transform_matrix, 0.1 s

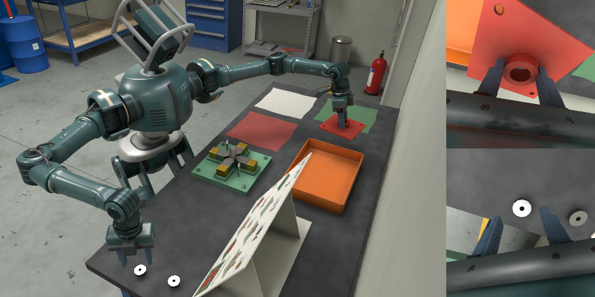R 504 -386 56, 1 -1 -100, 59 81 0, 56. L 531 521 133, 24 11 -97, -39 92 1, 46. Base. Camera 1071 -571 819, -61 53 -58, 66 75 -1
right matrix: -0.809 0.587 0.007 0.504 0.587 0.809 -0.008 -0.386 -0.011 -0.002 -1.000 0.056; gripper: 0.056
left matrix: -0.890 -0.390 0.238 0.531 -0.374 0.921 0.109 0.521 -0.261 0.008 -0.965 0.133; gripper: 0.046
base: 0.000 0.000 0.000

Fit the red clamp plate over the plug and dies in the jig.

right matrix: -0.809 0.587 0.008 0.504 0.587 0.809 -0.008 -0.387 -0.011 -0.002 -1.000 0.056
left matrix: -0.927 -0.283 0.247 0.514 -0.273 0.959 0.073 0.484 -0.258 0.000 -0.966 0.142; gripper: 0.036
